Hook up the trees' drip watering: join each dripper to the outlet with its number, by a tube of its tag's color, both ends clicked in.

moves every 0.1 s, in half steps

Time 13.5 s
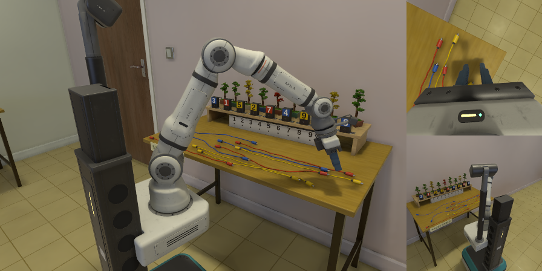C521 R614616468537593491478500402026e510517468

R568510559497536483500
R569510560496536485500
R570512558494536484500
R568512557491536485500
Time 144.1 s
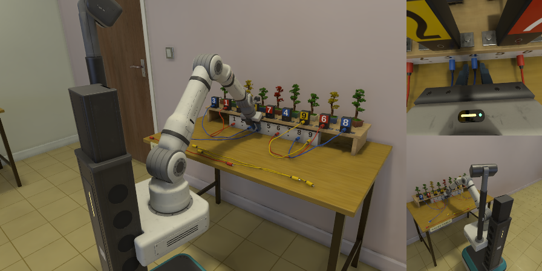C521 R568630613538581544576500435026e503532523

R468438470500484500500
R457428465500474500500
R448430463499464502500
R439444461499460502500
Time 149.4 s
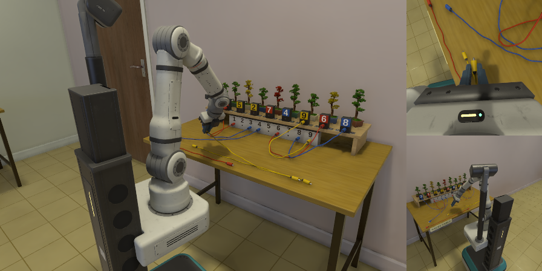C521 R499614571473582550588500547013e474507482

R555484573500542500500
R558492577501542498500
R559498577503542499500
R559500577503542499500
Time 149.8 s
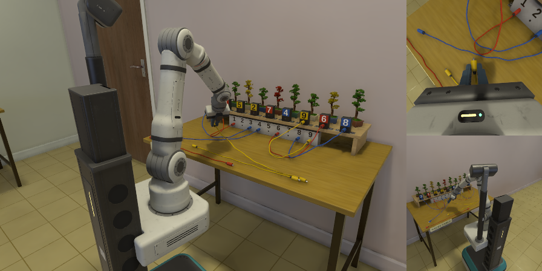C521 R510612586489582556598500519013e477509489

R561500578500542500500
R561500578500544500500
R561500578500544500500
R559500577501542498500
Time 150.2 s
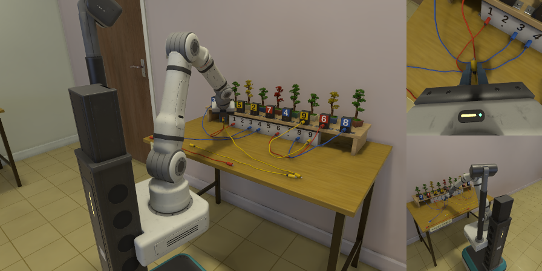C521 R523612601505582557599501490013e482513500

R559502577501542498500
R558506575501544498500
R557514572501544498500
R551536563500542500500
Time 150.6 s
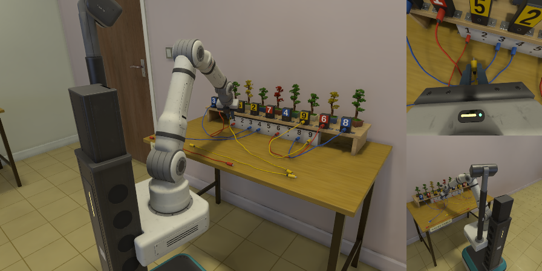C521 R534613617522582553592500462013e486519513

R544558553500542500500
R535574540501538498500
R527576532501532498500
R519562522503522499500
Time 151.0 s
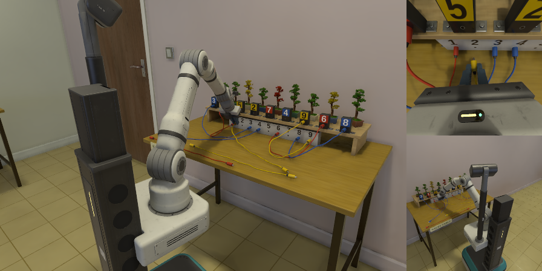C521 R541627626535582546580500440013e490529527

R514542513502516501500
R506520505
hold
hold
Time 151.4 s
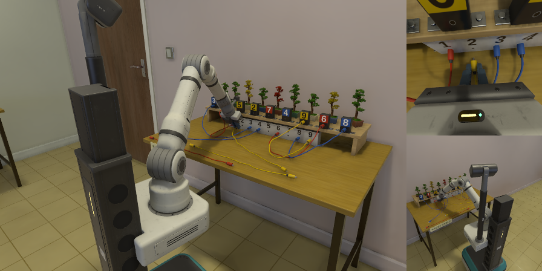C521 R543633628537582544576501434013e491533531

hold
hold
R507498508
R515498516501502498500
R521500521
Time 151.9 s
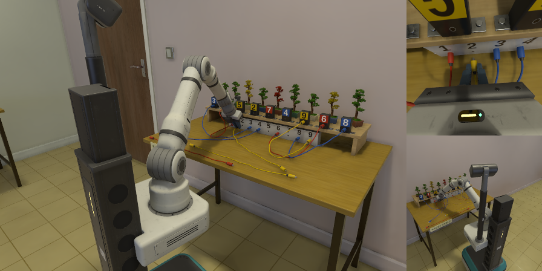C521 R545633630538582544575500434013e492534532

R521498522
R518498519
R513500515
R510498511501500498500
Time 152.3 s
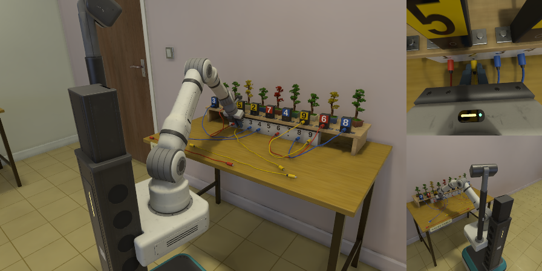C521 R548632633538582543575500434013e493537534

R513498515
R515498516503500497500
R518500519
R520500520
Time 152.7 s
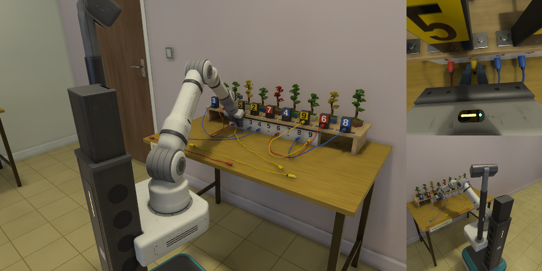C521 R548632634538582543575500434013e494538535

R520500520504500495500
hold
hold
R510500511
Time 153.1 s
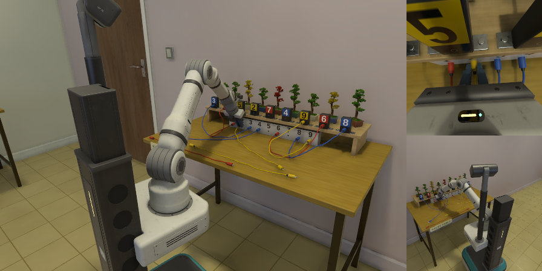C521 R549632634538582543575500434013e494539535

R506500505503500497500
R502500501
R499500497
hold
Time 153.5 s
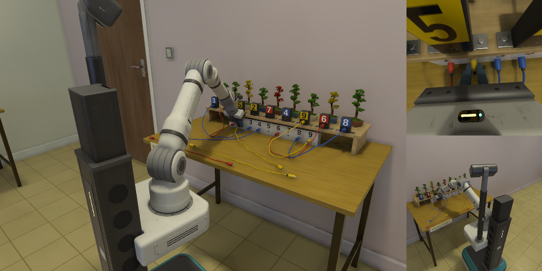C521 R549632634539581544575500434013e494538534

R499500497500500500500
hold
hold
R499500497499500502513
hold
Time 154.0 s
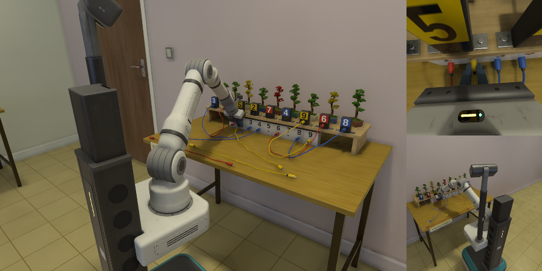C521 R549632634538581544575500434013e494538534

hold
hold
R498498499
R494488495500502500500
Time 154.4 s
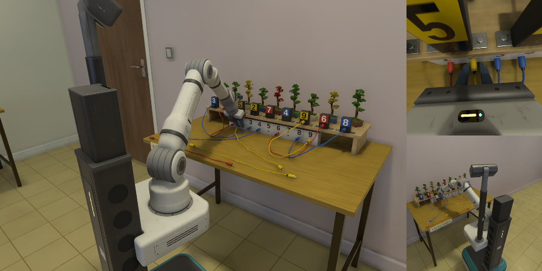C521 R549632634538581544575500434026e494538534

R489474486500504500500
R486452474500510500500
R487436461500516500500
R494428451500528500500
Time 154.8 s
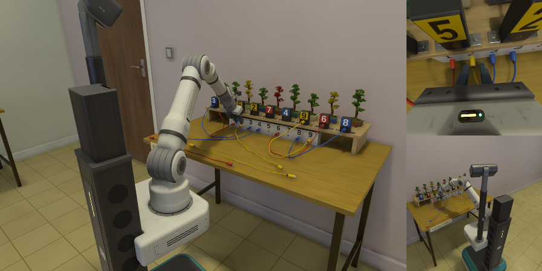C521 R546624629541581541571500429026e490532529

R504432443498536499500
R514448434498542499500
R519466425500542500500
R521482420500542500500
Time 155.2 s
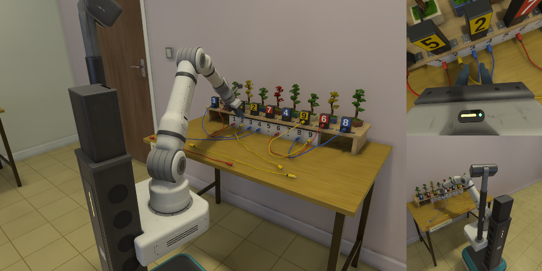C521 R548613616550582529550500413026e487525522

R521490415500542500500
R522496413498542499500
R523498410498542499500
R523498410498542499500
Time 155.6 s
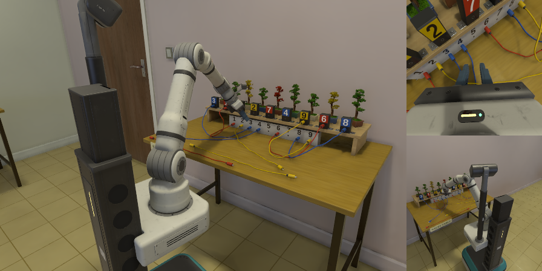C521 R553612599556582513523500403026e486521516

R522500409500542500500
R522500409500542500500
R523500410500542500500
R523498410500542500500
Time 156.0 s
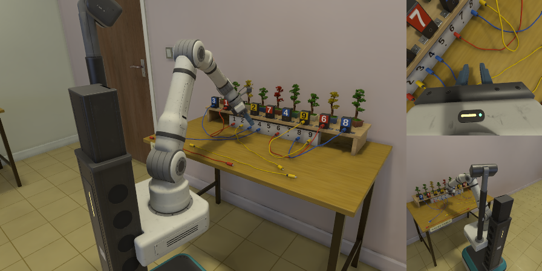C521 R557612581558582497494500400026e486518511

R522500409498542499500
R522500409498542499500
R521500411500542500500
R522498409500542500500
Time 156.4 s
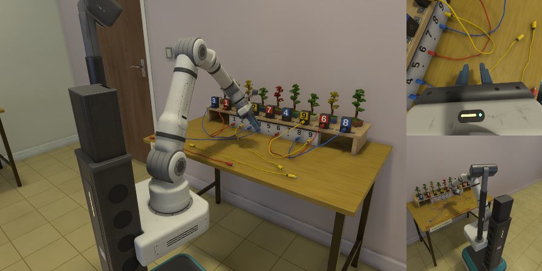C521 R562612562554582480465500406026e488517506

R522498409499542502500
R522500409499542502500
R523500411500542500500
R521500411498542499500
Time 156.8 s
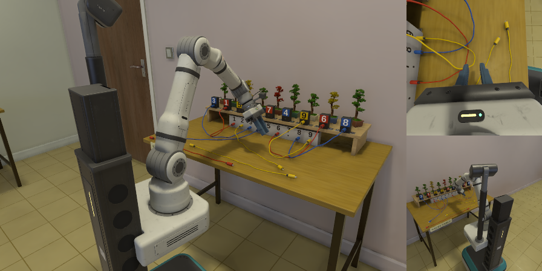C521 R566612544546582466440500420026e491516502

R521500411498542499500
R522502409500542500500
R523502411500542500500
R521510415500542500500
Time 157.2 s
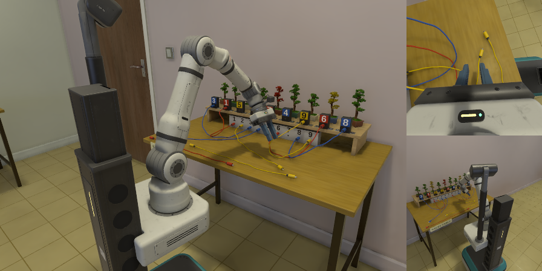C521 R571613526534582454419500441026e495515497

R518518422498540499500
R514536434500538500500
R512548450500534500500
R509548471500526500500
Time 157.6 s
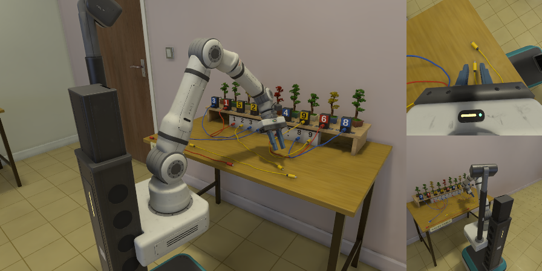C521 R574619513520582447406500465026e502518497

R503536488498516499500
R499518497500508500500
hold
R500500500
